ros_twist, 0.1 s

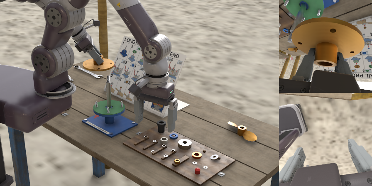R 69 -547 337, 0 0 -100, 0 -100 0, 94. L 571 -2 267, 35 -45 -82, 80 60 1, 44. Base. Camera -916 -1068 945, 78 46 -42, 50 -87 0

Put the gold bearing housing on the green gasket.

right_twist: {linear: {x: 0.000, y: 0.000, z: 0.000}, angular: {x: 0.00, y: 0.00, z: 0.00}}
right_gripper: {position: 0.094}
left_twist: {linear: {x: -0.137, y: -0.200, z: 0.021}, angular: {x: 0.01, y: -0.01, z: -0.30}}
left_gripper: {position: 0.034}
cmd_vel: {linear: {x: 0.000, y: 0.000}, angular: {z: 0.00}}
